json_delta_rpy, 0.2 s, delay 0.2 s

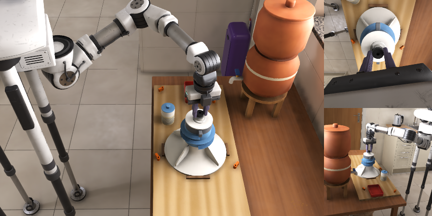R 688 -245 241, 0 0 -100, 100 -5 0, 29. Camera 326 -967 1078, 20 67 -72, 96 -29 1

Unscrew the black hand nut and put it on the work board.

{"arm": {"position": {"x": 0.4, "y": 0.0, "z": 0.2}, "rotation": {"roll": -0.1, "pitch": -0.2, "yaw": -6.4}, "grip": 0.36}}
